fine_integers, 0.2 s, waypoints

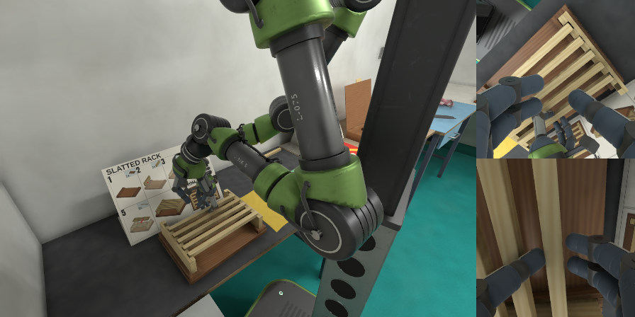R 397 87 98, 4 0 -100, 98 -22 3, 17, tips 0 -17 144, 12 17 147, -12 17 147. L 308 219 271, -1 0 -100, 87 50 -1, 22, tips 0 20 145, 12 -19 146, -12 -19 146. Base. Camera -137 575 734, 53 -68 -51, -80 -61 -2
39688,8669,9756,24354,19503,442,1676,0,-1656,14384,1152,1739,14671,-1151,1721,14666,30800,21856,27055,-15737,-27112,67,2161,0,2001,14521,1152,-1859,14628,-1152,-1880,14629,0,0,0

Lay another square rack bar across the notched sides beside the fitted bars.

39705,7901,12795,24769,18965,410,2124,0,-2171,14537,1152,1715,14666,-1152,1696,14661,30812,21888,27050,-15738,-27113,50,2126,0,1984,14491,1152,-1807,14621,-1151,-1828,14623,-3,0,2
